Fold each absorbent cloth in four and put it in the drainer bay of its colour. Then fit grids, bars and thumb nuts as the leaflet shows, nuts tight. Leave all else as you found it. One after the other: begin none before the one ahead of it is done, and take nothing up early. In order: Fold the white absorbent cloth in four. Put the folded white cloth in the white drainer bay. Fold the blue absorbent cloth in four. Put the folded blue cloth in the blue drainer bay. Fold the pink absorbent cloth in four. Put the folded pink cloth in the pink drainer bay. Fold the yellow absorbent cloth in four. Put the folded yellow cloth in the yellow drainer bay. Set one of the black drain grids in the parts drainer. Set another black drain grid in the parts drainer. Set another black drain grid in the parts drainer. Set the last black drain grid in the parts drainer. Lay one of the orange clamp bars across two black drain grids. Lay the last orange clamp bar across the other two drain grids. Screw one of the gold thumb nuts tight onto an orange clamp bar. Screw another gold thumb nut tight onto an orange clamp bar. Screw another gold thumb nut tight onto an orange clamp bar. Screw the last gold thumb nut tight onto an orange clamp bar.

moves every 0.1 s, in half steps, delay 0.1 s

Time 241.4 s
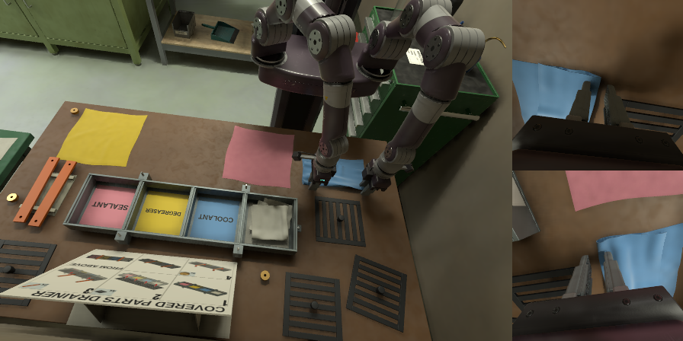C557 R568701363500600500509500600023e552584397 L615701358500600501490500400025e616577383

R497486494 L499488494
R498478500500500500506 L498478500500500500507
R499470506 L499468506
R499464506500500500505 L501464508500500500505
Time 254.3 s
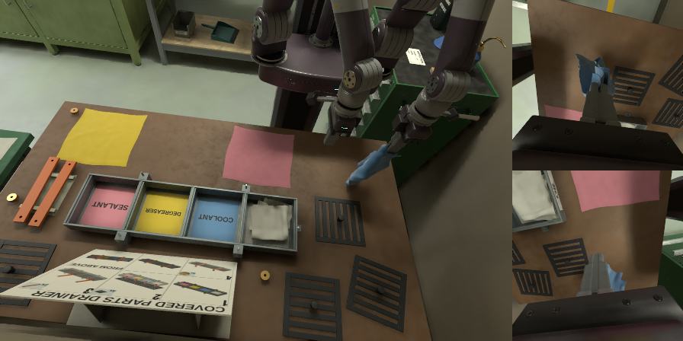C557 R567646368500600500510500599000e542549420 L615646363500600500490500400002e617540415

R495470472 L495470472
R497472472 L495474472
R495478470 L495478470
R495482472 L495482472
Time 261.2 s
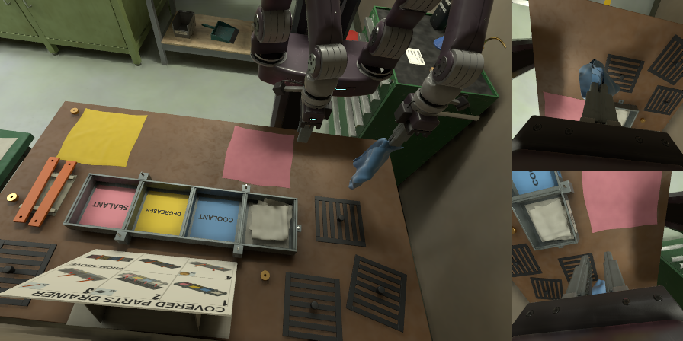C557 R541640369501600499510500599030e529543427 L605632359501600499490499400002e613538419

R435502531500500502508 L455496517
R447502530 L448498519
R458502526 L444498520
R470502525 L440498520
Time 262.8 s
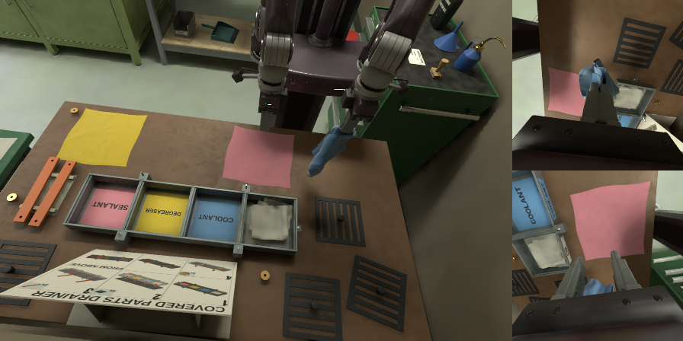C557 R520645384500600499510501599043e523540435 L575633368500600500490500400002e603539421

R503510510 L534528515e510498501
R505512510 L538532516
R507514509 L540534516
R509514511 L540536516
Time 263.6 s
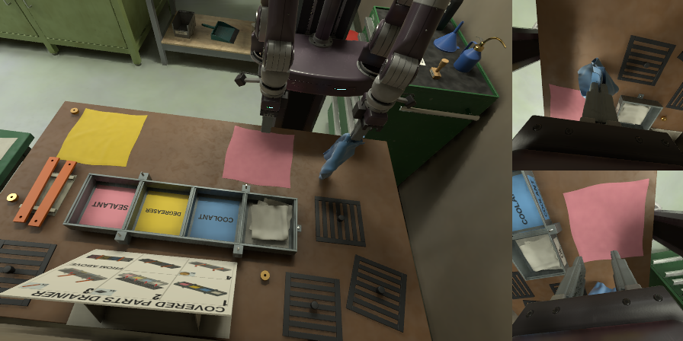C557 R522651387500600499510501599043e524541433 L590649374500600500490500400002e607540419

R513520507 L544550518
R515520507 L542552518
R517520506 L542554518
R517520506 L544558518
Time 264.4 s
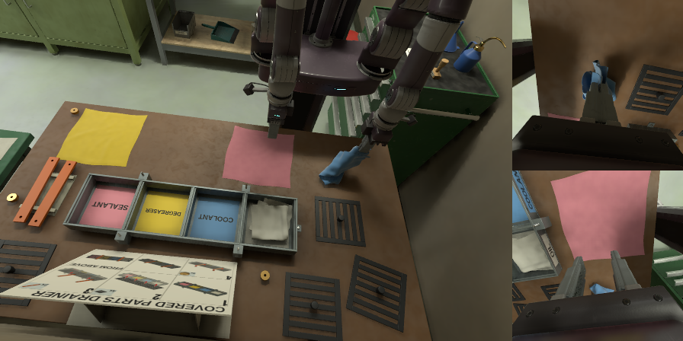C557 R529661389501600500510500599043e526545427 L608673381500600500490500400002e612551405

R519518506 L540556518
R519520506 L540554520
R521520504 L540550518
R521518504 L538548516
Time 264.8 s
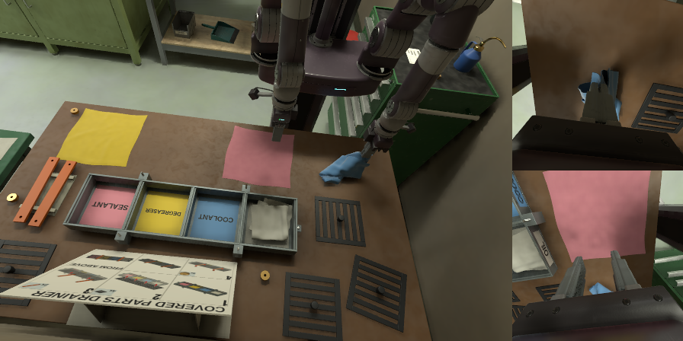C557 R533665390501600500510500599043e528547424 L616684385500600500490500400002e617559398

R519516504 L536544514
R519516504 L531538513
R521516504 L531536513
R522516504e507506491 L529532513e526534503
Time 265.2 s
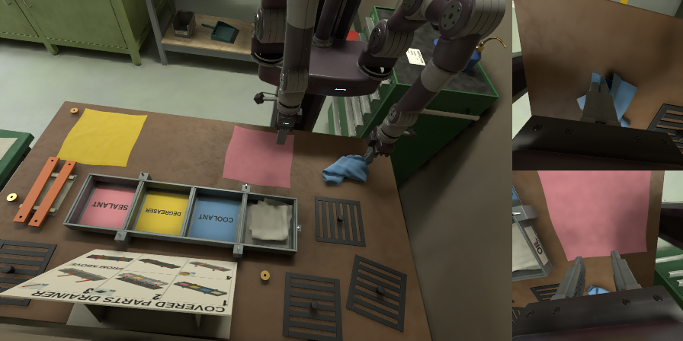C557 R537669390500600500510500599043e531550422 L624694388500600500490500400002e624567393

R525516506 L527530513e528530495
R524514504 L523522510
R526514501 L517514504500500498515
R528516501
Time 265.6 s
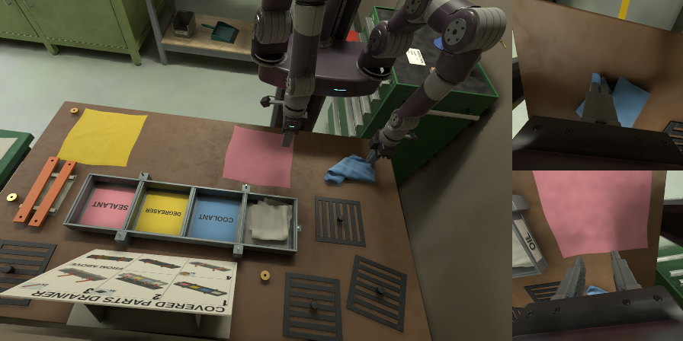C557 R542673391500600499510500599043e535552419 L629700390500600500490500400002e629572392

R528516501 L502500504500500500524
R528514503
R530514503 L500496502500500500503
R532514501 L500490500
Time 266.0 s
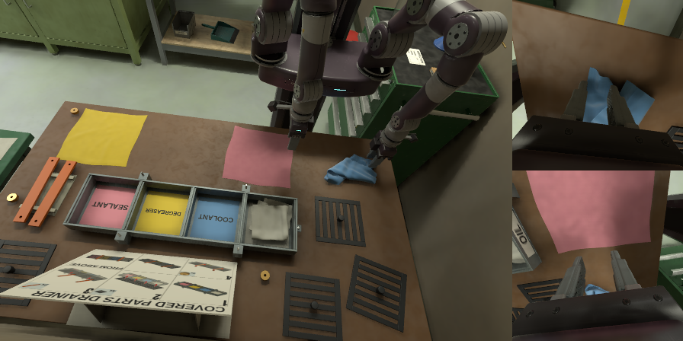C557 R548676391500600500510500599043e539555417 L630700390500600500490500400037e629573392

R534514501 L500482500
R534514503 L502466500
R534514501 L502452498500500500505
R534514501e514510497 L502440498e498444520
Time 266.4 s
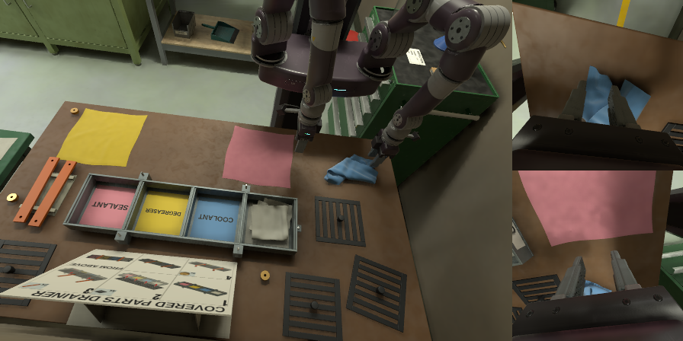C557 R555680391500600500510500599043e544558415 L631695390500600500490500400042e629566395

R532512501e510510503 L502438498e498442516
R522506502e509510505 L500458498e499462510
R508502501
L498498502500500500500
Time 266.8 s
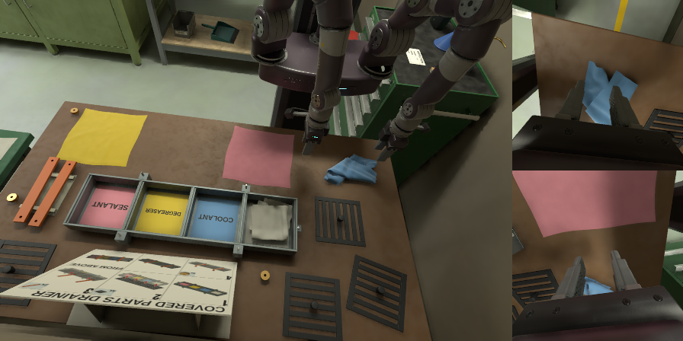C557 R561682391500600500510500599043e547560415 L631685389500600500490500400042e629558398

hold
hold
hold
R522498496500504500503 L528488503
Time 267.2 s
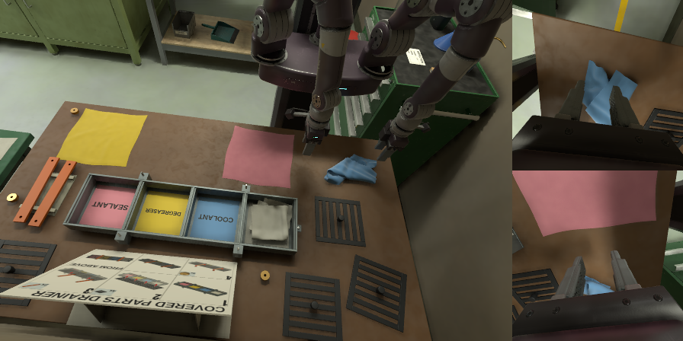C557 R561682390500600499510500599043e547560415 L631686389500600500490500400042e629558398

R545498489500510500500 L559480504
R559500488500514500495 L573476505
R559500488500514498494 L573476507500500500503
R557500488500512498500 L571476505e540488536
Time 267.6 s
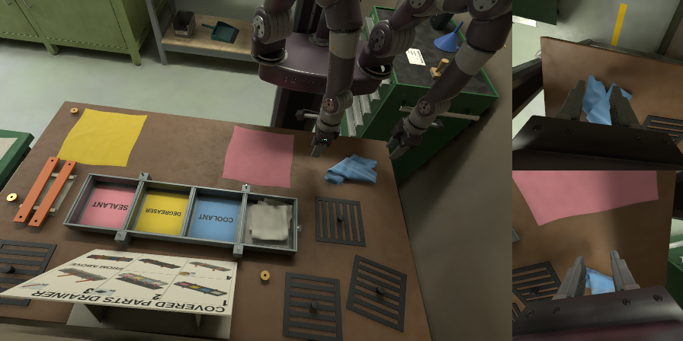C557 R572682387500600500519500598040e553563415 L644681389500600500490500400045e638555403

R553500489500512498500e533512491 L565478505500500498495e521496524
R553500489500514498500 L561480506
R553502489500514498500 L557480506
R553504489500512500503 L551484505
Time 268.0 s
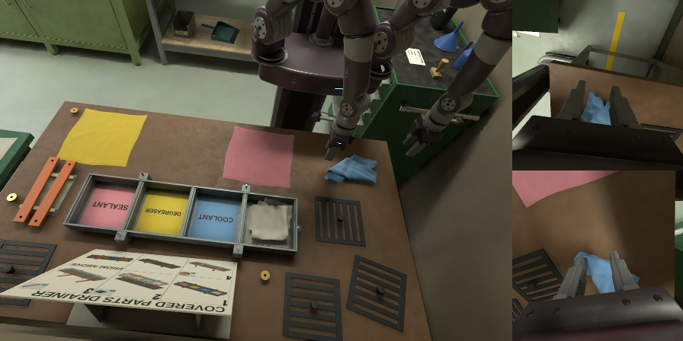C557 R583683385500600500528500596040e560566413 L657677390500600499490499400040e645553409

R555502488500512500500 L545486504
R553502489500514498496 L536490502
R551504491498514498500 L528494501
R549504491498512498500 L520496500
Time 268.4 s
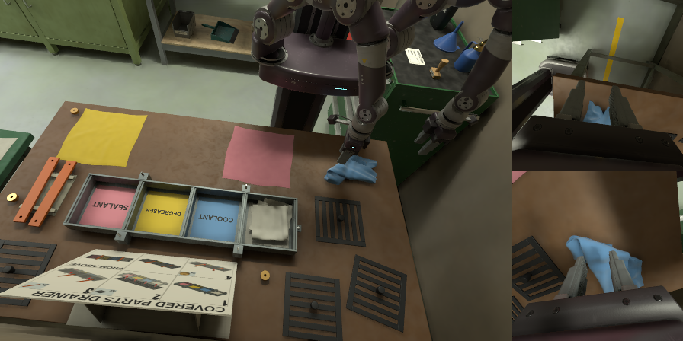C557 R595684382500600500537500593037e566570413 L666676390500600500490500400040e648553411

R551506491500512498500 L518496500
R551506489500514498500 L516498500
R553506491500512498500 L516498500
R555508490500508498503 L514498501
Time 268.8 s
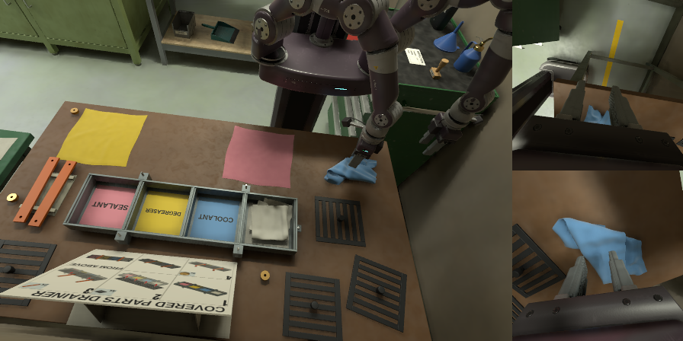C557 R606686380500600500546500589037e572576412 L670676390500600500490500400040e650553411

R557512490 L512498501
R559520490498500500496 L512498501500500500500
R561524490 L512496499
R559528490 L510498501
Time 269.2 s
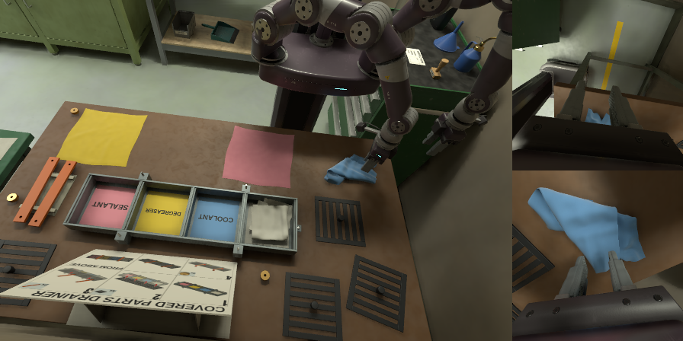C557 R619690377499600499547501588036e579586411 L673675390500600500490500400040e652554411

R553528491 L508498501
R540528494 L508498501
R528528497 L508498501
R516526498 L506498501
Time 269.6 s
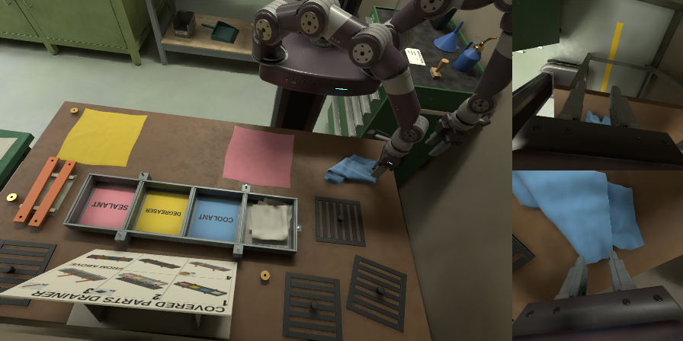C557 R628696376499600499547501588036e584597410 L675676389500600500490500400040e653554412

R508522499 L504496502
R502520502500500498500 L502496502
R502520502 L502498502
R500522502 L502498502
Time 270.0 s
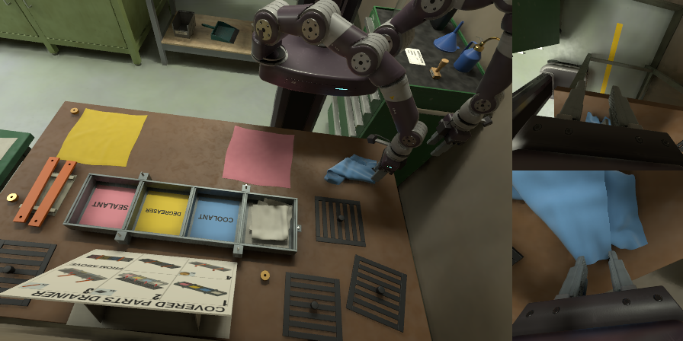C557 R630701376500600500547500588036e585602410 L676675389500600500490500400040e654555412

R500518502
R498510502
hold
hold
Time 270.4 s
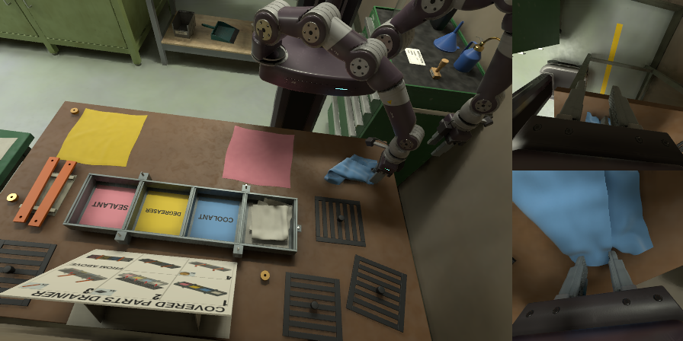C557 R630704376500600499547501588036e585604410 L676675389500600500490500400040e654555412

R498500502
hold
hold
R498500502500500500490
R498502502500500500490
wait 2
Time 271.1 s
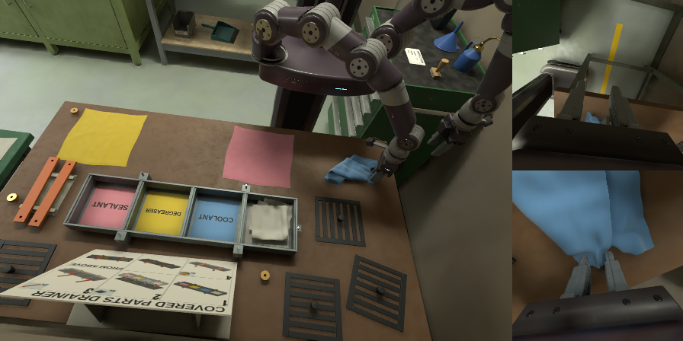C557 R630704376500600499547501588026e585605410 L676675389500600500490500400040e654555412

R498502502500500498494
hold
hold
hold
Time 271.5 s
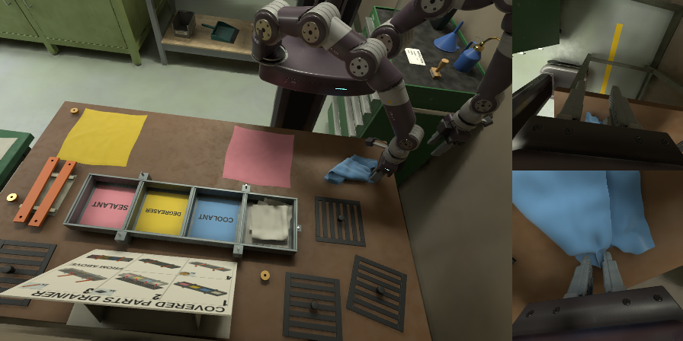C557 R630704375501600499547501588020e585604410 L676675389500600500490500400040e654555412

R498502502500500500493
hold
hold
hold
R498502502500500500494
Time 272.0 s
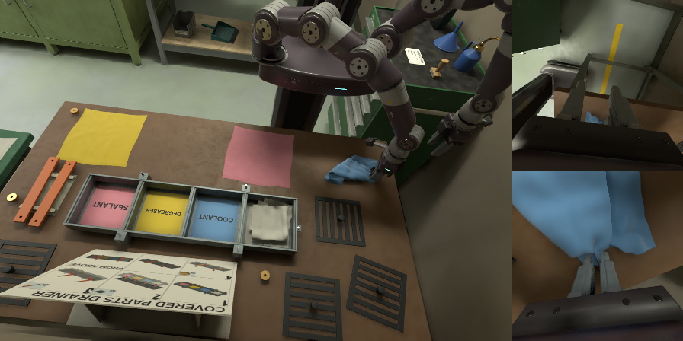C557 R630704375500600499547501588014e585605410 L676675389500600500490500400040e654555412

hold
hold
hold
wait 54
R496492504
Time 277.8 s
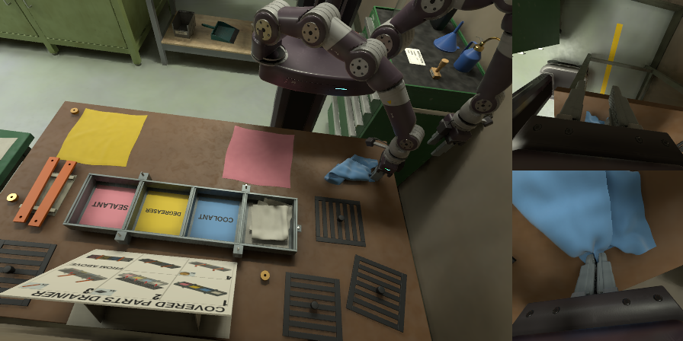C557 R630704375500600499547501588007e585605410 L676675389500600500490500400040e654555412

R496480504
R496472502500500500495
R494468503
R490468503
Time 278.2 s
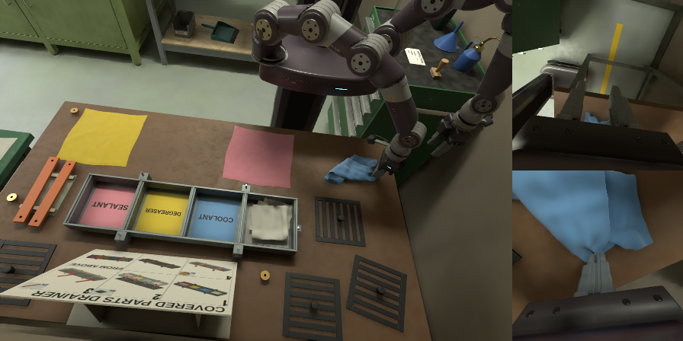C557 R630699376500600499547501588002e585600410 L676675389500600500490500400040e654555412

R486468503
R482468504
R480468504
R484480504
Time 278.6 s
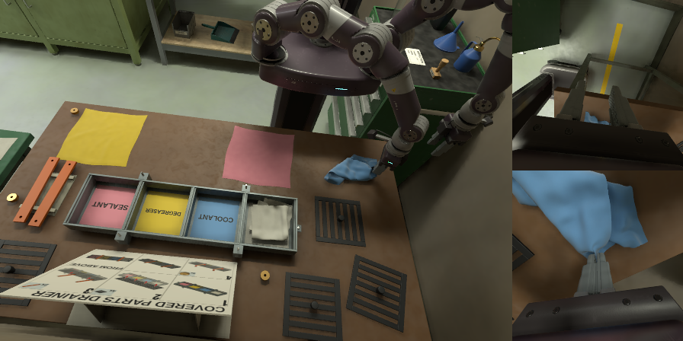C557 R627693376500600499547501588002e583592411 L676675389500600500490500400040e654555412

hold
hold
hold
hold
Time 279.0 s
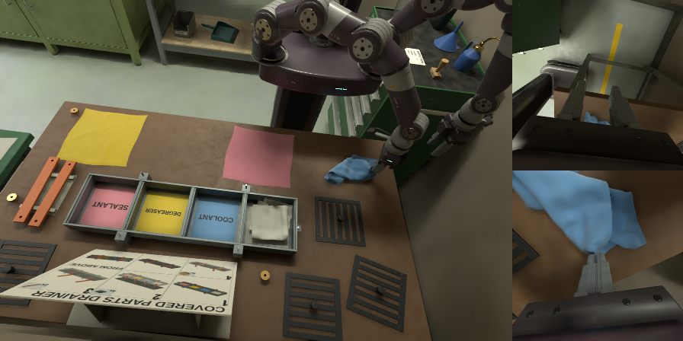C557 R626692376500600499547501588002e582592411 L676675389500600500490500400040e654555412

hold
R477484508500486498500 L486500501500494500500
R453470515500472500500 L476502500500486500500
R444466520500464500500 L468504501500484500500
R446470520500464502500 L466506501500484500500
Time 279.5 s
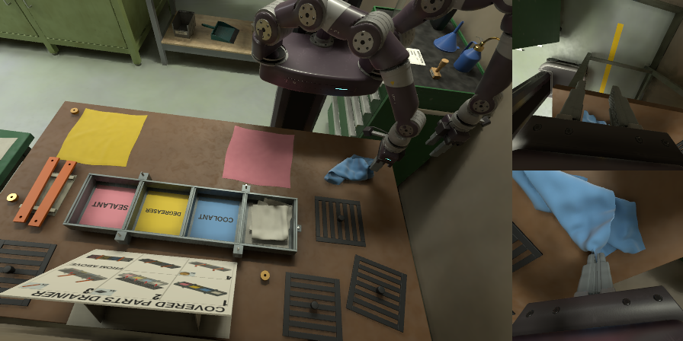C557 R620688377501600499535501594002e578583412 L673676389500600500496500400040e652554411

R449478517500464502500 L464508502500484500500
R451486515500466502500 L464508502500484500500
R455492515500470502500 L462510502500484500500
R457496516500474502500 L458510502498482500500
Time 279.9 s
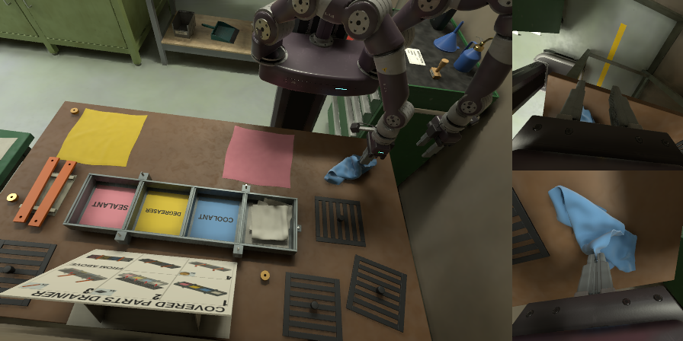C557 R610685380501600499511501599002e573575413 L666678389500600500508500400040e649555408

R457500516502476500500 L454512505498480500500
R459500514500476500500 L454512503500480500500
R461500512500476500500 L452516503500482500500
R463500512500476502500 L450516503500482500500
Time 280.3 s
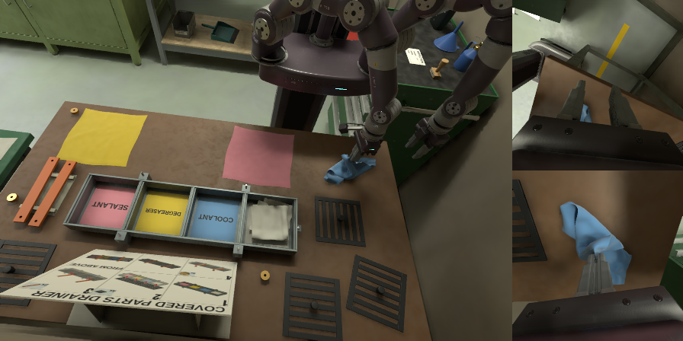C557 R602684383501600499493501600002e569572413 L657681389500600500522500402040e645556405

R465502514500476502500 L446518503500482500500
R467502513500476500500 L442520504500480502500
R467504511500476500500 L442522504498480502500
R471502511500478500500e496498498 L444520504498482500500e465520489
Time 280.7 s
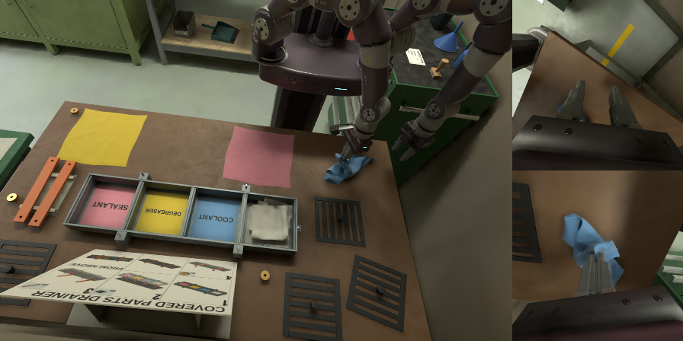C557 R595685385501600500475500597002e566570414 L646686389500600501535501407040e639559400

R483502508500486502500e496496500 L464512502e474514499
Re498500502 L486502501e488506503
Le498500502
hold
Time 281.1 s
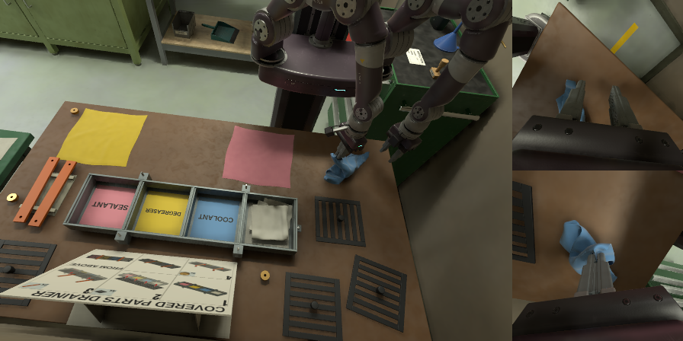C557 R592686386500600500467500594002e565569414 L640688389500600500541500409040e635561400

R498498502
hold
hold
L481504514500500500503
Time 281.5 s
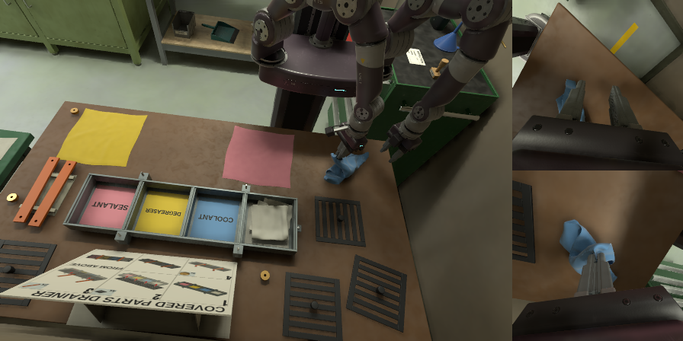C557 R592686386500600500467500594002e565569414 L640688389500600500541500409040e635561400

L464510524500498500507
L457514529
L460514526500500500504
L466516524
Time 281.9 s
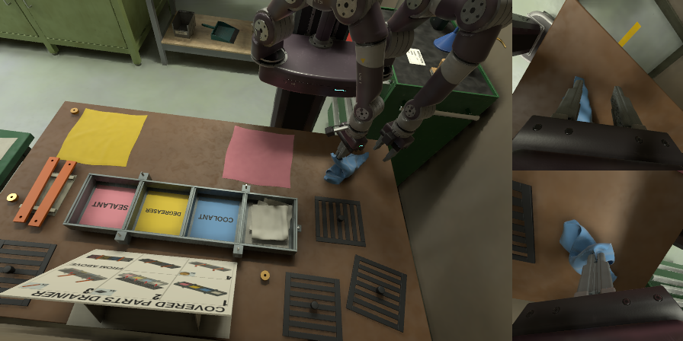C557 R592686386500600500467500595002e565569414 L633690393500600500542500409051e630563398

L472516521500500500503
L480518516
L485518512
L489520509
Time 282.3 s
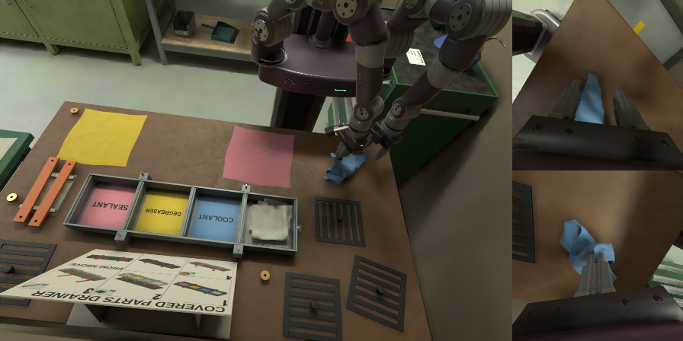C557 R592686386500600500467500595002e565569414 L628694397500600500542500409054e627567396

L490520505
L492522505
L494524505
L498524504
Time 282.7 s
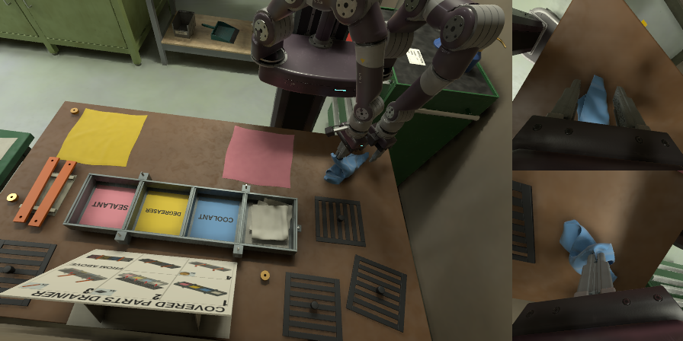C557 R592686386500600500467500595002e565569414 L626699397500600500542500409054e626573393

L498522504
L498514502
hold
hold
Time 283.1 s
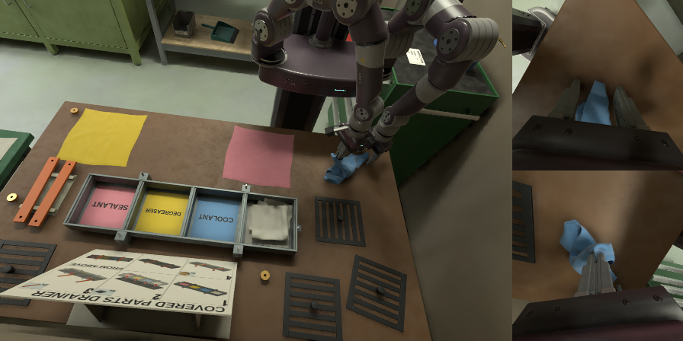C557 R592686386500600500467500595002e565569414 L626704398500600500541500409054e627576391

L498498502
hold
hold
L498500500500500500491
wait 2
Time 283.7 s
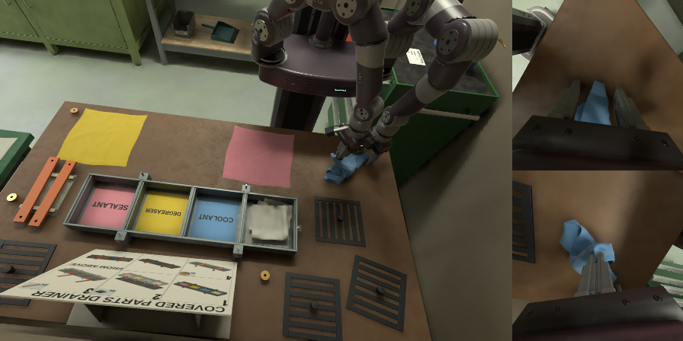C557 R592686386500600500467500595002e565569414 L626703398500600500542500409045e627576391

L498500502
hold
hold
hold
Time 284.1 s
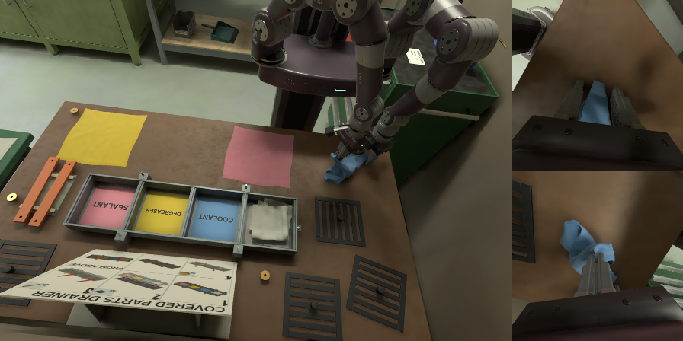C557 R592686386500600500467500595002e565569414 L626704398500600500541500409045e627576391

hold
L498498502500500500491
hold
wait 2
L498498502498500500490
